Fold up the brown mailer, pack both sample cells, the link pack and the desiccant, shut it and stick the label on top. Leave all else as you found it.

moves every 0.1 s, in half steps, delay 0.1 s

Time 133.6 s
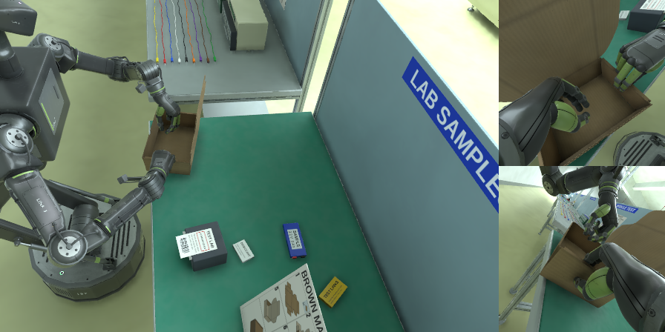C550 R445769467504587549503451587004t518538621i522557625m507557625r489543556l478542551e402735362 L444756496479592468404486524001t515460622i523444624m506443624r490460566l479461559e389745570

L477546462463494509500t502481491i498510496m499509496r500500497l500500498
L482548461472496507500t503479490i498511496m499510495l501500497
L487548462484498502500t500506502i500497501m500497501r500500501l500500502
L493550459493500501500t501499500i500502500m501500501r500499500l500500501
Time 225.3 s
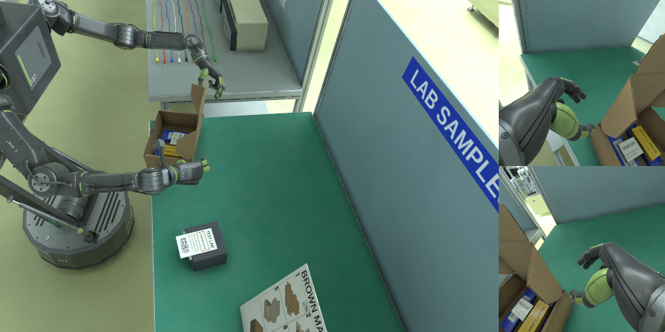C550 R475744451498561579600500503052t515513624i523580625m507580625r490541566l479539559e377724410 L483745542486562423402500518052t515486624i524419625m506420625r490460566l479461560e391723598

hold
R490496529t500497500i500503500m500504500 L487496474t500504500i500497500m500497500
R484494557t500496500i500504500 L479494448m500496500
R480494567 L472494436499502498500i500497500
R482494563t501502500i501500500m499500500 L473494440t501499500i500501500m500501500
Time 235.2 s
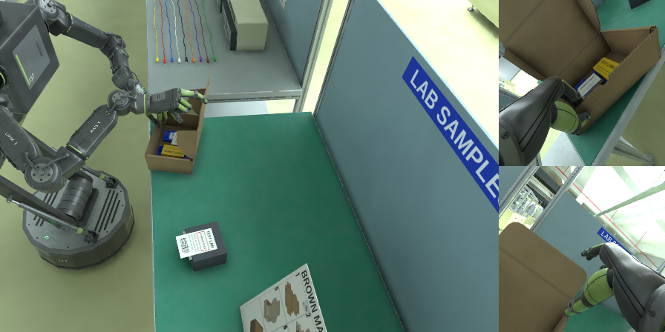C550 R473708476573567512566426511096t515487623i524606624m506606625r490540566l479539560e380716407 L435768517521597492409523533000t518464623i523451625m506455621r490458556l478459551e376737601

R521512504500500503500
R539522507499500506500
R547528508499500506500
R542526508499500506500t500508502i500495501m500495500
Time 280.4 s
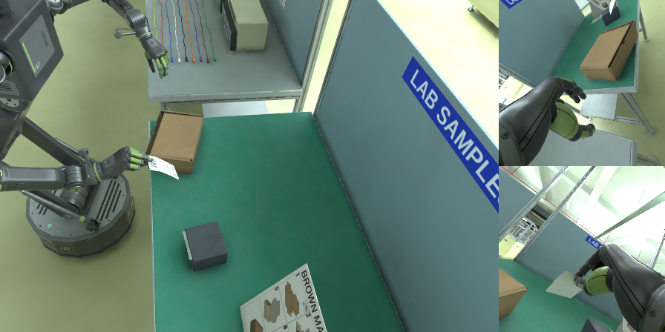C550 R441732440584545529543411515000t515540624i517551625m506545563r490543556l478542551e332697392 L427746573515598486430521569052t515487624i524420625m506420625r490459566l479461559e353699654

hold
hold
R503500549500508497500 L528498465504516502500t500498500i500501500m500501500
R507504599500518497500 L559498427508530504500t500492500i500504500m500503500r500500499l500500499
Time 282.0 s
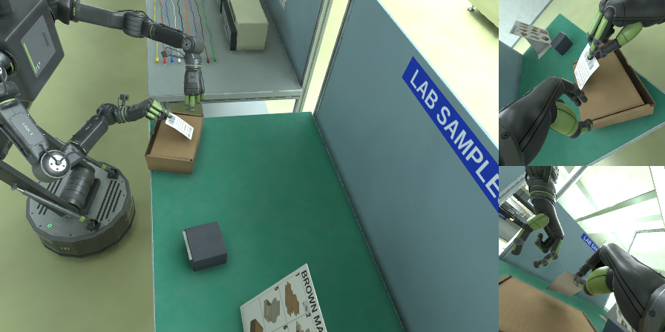C550 R448742500590542492542409496000t516540624i517550625m506545563r490543556l478542551e366738433 L465745524499600500491500600034t515478624i524429626m506428625r490460566l478461559e406704592

R487538503500498503500
R483534501501498504500
R483528498500500510500
R484526500501500517500
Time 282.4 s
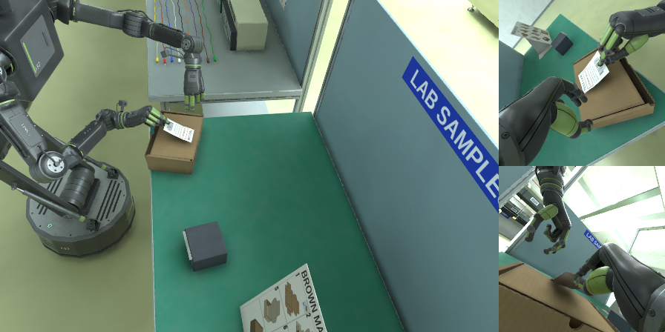C550 R445750501589545493545411496000t516540624i517551625m506545563r490543556l478542551e363741434 L465745524500600500491500600034t515478624i524429626m506428625r490460566l478461559e405704592

R488520502502500516500e499498498
R491508502502500509500
R496500501
hold
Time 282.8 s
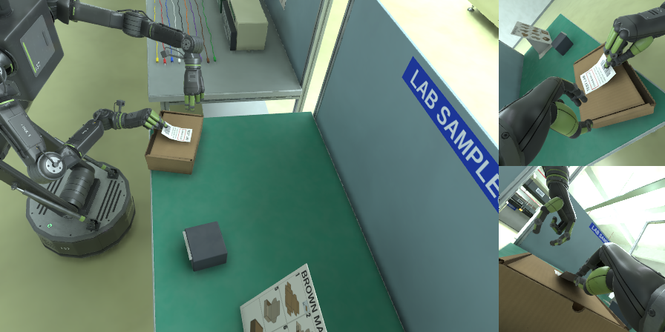C550 R443754501585553493553415495000t516540624i517551625m506545563r490543556l478542551e362741434 L465745524500600500491500600034t515478624i524429626m506428625r490460566l478461559e405704592

hold
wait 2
L497496502
hold
hold
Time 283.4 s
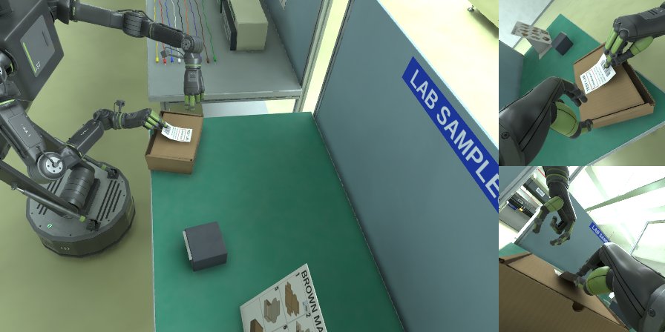C550 R443754501585553493553415495000t516540624i517551625m506545563r490543556l478542551e362741434 L465745525500600500491500600034t515478624i524429626m506428625r490460566l478461559e405704593

hold
L496506460
L495516417
R499498498 L496518396
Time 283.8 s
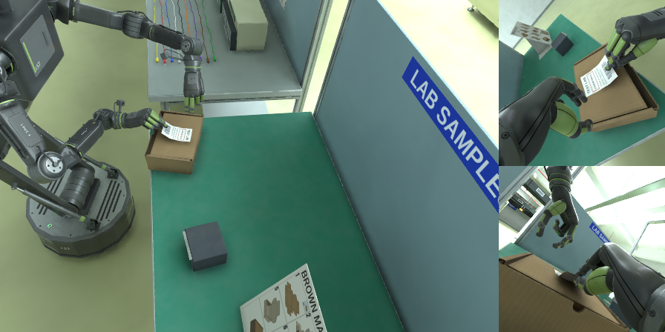C550 R443754501585553493553415495000t516540624i517551625m506545563r490543556l478542551e362741434 L465746519500600499491501600034t515478624i524429626m506428625r490460566l478461559e406704590

L497518400
L494526418
L492536442
L493538472e495504465
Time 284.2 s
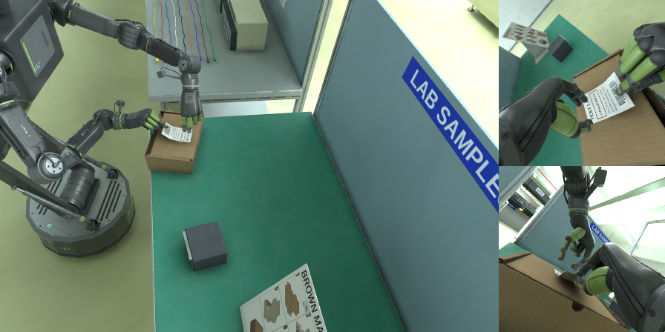C550 R443754501585553493553415495000t516540624i517551625m506545563r490543556l478542551e362741434 L464752500500600500491500600034t515478624i524429626m506428625r490460566l478461559e406704572

L495536491e498500484
L498532501e500500490
L498528501e498502488
L497524505e501504492
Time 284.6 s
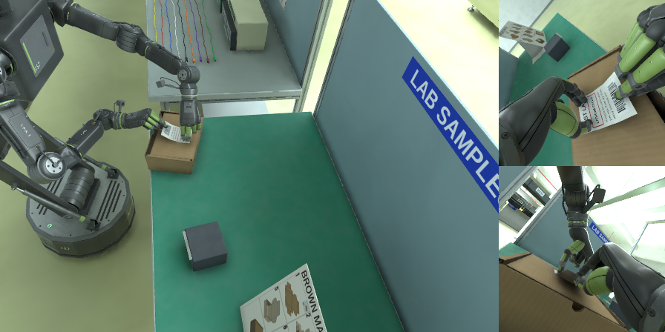C550 R443754501585553493553415495000t516540624i517551625m506545563r490543556l478542551e362741434 L464758497500600499491501600033t515478624i524430625m506430625r490460566l478461559e405704567

Li500498500m500498501
L498524507i500497500
Rt502509497 Lm500497501
hold
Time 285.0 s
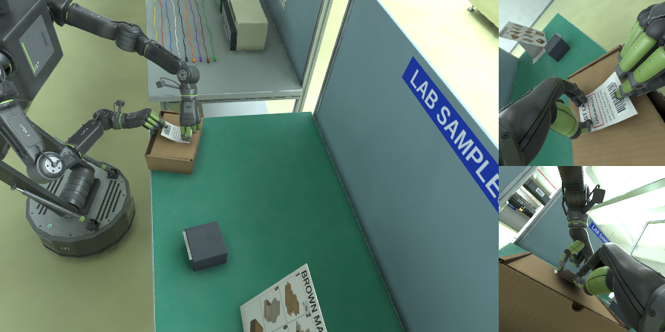C550 R443754501585553493553415495000t517540624i517551625m506545563r490543556l478542551e363741434 L464759497501600499492501600034t515478624i523430625m506430625r490460566l478461559e406703566

Li501497501
Rt501506498i500494498 Lm500497502
Rt500502499i500498499 L497524505t500500501
Rt500499500i500501500 Li500496501m500496502
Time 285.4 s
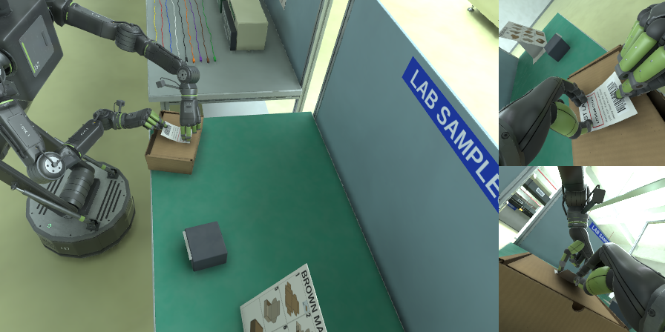C550 R443754501585553493553415495000t516540624i517551626m506545563r490543556l478542551e363741434 L464759497501600499491501600034t515478624i524430625m506430625r490460566l478461559e406703566

Rt500497500i500503500
Rt501495500i500505500
Rt500483500i499518500m500500502r500498504l500500503
Rt500468498i499528500m500497505r500499503l500499503 Lm501495502
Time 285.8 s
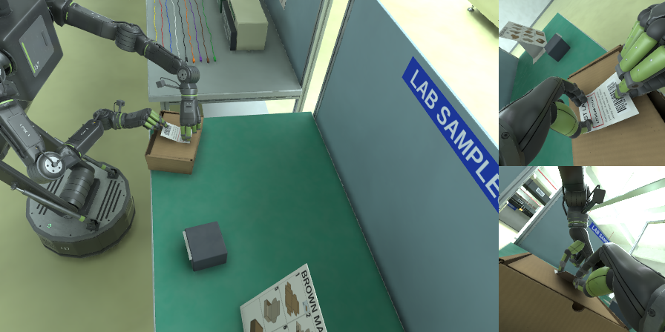C550 R443754501585553493553415495000t516535625i517555625m506545563r490543556l478542551e363741434 L464758497501600500491501600034t515478624i524429625m506429625r490460566l478461559e406703566

Rt500465497i499527500m500498508r500498507l501498506 Li501496501
Rt499470496i499516500m500500506r500499504
Rt500474496m500501506r500500504l500500503
Rr500500502l500500502 Li500496501m500494502
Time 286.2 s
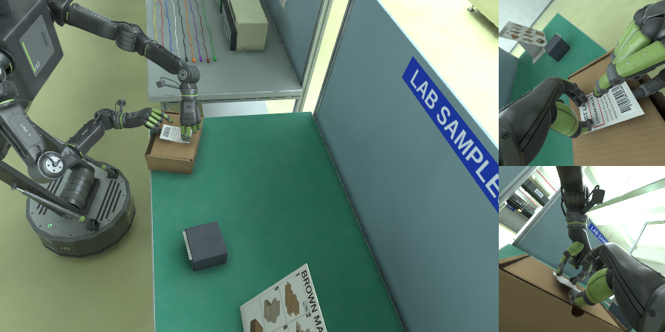C550 R444753501585552493551414495036t516512623i515583626m506544571r490541562l479539557e363741434 L464758497501600499492501600034t516478625i524429625m507429625r490460566l478461559e406703566

R491508502t500479497r500500502
R491506502t500482498 Lm499494502
R491506502t500484498r500499502l500500501
R493504501t500487498 Lt498500500i500495500
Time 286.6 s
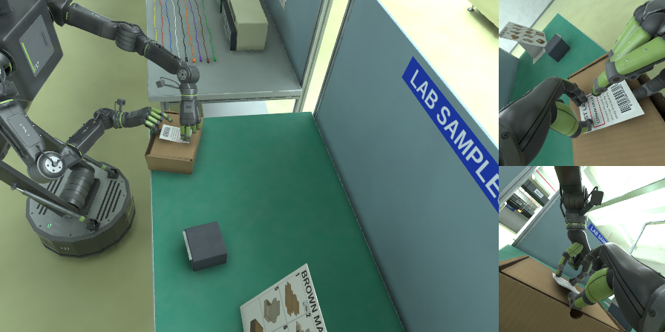C550 R444752501585552493551414495040t516509623i515584626m506544574r490541565l478539559e363741434 L464758497501600499492501600034t516478625i524429626m506429625r490460566l478461559e406703566

Lm500494502
Rm500500501
Lt498501500
hold
